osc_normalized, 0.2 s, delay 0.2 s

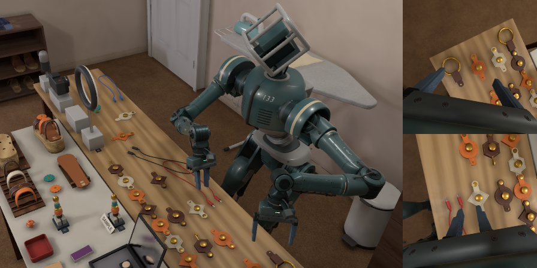R 423 70 89, 14 35 -93, 99 -1 15, 28. L 412 442 136, 24 26 -94, 76 -64 2, 110. Base. Camera 1177 1016 1211, -50 -64 -59, -81 58 5

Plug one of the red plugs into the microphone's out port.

[-0.012, 0.011, -0.126, 0.005, 0.014, 0.000, 0.48, 0.000, 0.000, 0.000, 0.000, 0.000, 0.000, -1.00, 0.000, 0.000, 0.000]
